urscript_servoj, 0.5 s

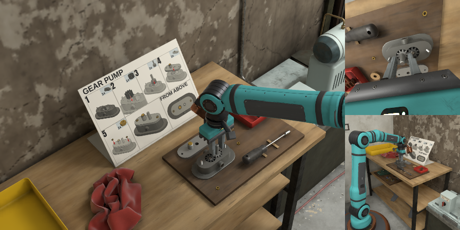R joints 0 5 100 0 75 19, 699 -1 82, 0 0 -100, 33 95 0, 30. Camera 241 895 1190, 42 -60 -69, -85 -52 -7
servoj([0.0012, 0.0834, 1.7523, 0.0001, 1.3049, 0.3303])
rq_move(186)

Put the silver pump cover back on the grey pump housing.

servoj([0.0109, 0.1396, 1.6076, -0.0011, 1.3934, -0.2985])
rq_move(94)
